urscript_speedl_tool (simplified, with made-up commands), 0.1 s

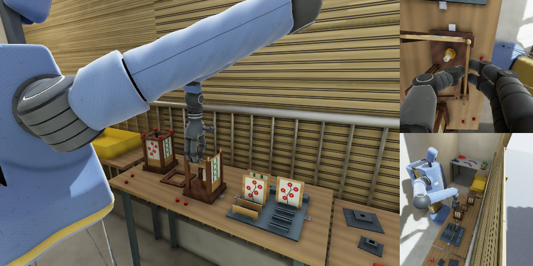R -28 410 889, 0 100 -2, -53 -2 -85, 0, tips 0 -12 176, 15 10 177, -15 10 178. Base. Camera 595, -1 31 95, 100 4 0

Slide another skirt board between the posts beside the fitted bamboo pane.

speedl(in_tool([-0.001, 0.006, 0.088, 0.39, -0.02, 0.01]), a=5)
rq_move(255)
set_thumb([0.000, 0.000, 0.000])
set_index([0.000, 0.000, 0.000])
set_middle([0.000, 0.000, 0.000])
set_base([0.000, 0.000, 0.00])
